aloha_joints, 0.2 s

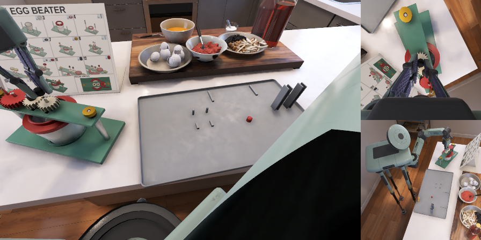R joints -58 114 60 97 60 114 -72, 643 20 196, 0 0 -100, -33 95 0, 15. Torso joints 614. Base. Head -40 50. Camera 215 -49 423, 49 -41 -77, -64 -76 0
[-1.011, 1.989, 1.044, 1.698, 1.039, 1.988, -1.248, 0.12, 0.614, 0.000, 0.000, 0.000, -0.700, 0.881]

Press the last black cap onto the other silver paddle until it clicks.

[-1.011, 1.990, 1.044, 1.700, 1.040, 1.987, -1.250, 0.00, 0.614, 0.000, 0.000, 0.000, -0.699, 0.881]
